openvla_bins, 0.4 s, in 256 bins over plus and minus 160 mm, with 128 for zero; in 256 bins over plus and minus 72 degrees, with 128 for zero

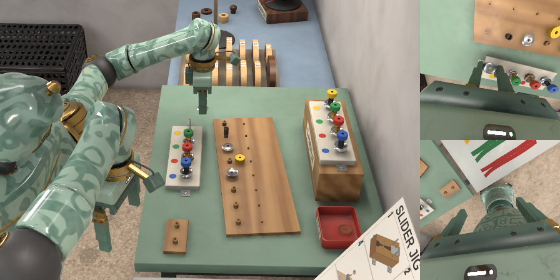R -162 146 1095, -1 79 61, -32 57 -75, 110. L -19 -92 1636, 0 79 61, 0 61 -79, 30. Base. Camera 1014, 1 -79 -61

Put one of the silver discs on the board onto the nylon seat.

128 128 128 128 128 128 255 102 142 125 128 128 128 35 128 128 128
